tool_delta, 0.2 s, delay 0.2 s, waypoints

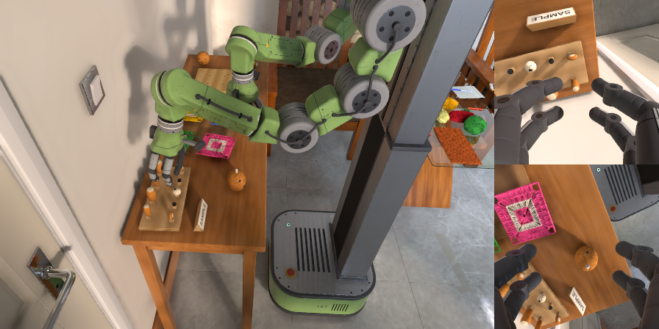R -4 659 869, 0 100 1, 89 0 -46, 84, tips 18 -50 146, 18 50 147, -18 50 147, -18 -50 147. L -201 661 640, -18 98 -9, -25 -14 -96, 30, tips 18 23 147, 18 -23 147, -18 -23 147, -18 23 146. Base. Camera 1643, 1 70 72, 100 -2 0

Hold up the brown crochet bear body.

R423526528499499452501t500500500i500500500m500500500r500500500 L482535511497496447501t500500500i500500500m500500500r500501500 B499501500
